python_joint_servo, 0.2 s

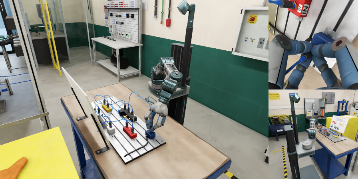R joints -40 -25 49 59 39 46 -130, 569 555 75, 52 9 -85, -81 35 -46, 7, tips 0 -17 155, 8 0 151, 0 9 152, -16 0 155. Torso joints 536. Base. Camera 1053 1200 706, -45 -78 -43, -87 50 -1
arm.servo_j([-0.706, -0.433, 0.850, 1.023, 0.679, 0.810, -2.271])
arm.gripper.move(0.007)
arm.move_thumb(0.000, -0.017, 0.155)
arm.move_index(0.008, 0.000, 0.151)
arm.move_middle(0.000, 0.009, 0.152)
arm.move_ring(-0.016, 0.000, 0.155)
torso.move(0.536)
base.move(0.000, 0.000, 0.000)

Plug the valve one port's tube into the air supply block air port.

arm.servo_j([-0.710, -0.416, 0.852, 1.000, 0.668, 0.848, -2.281])
arm.gripper.move(0.000)
arm.move_thumb(0.000, 0.014, 0.133)
arm.move_index(-0.027, 0.000, 0.119)
arm.move_middle(0.000, -0.027, 0.118)
arm.move_ring(0.027, 0.000, 0.115)
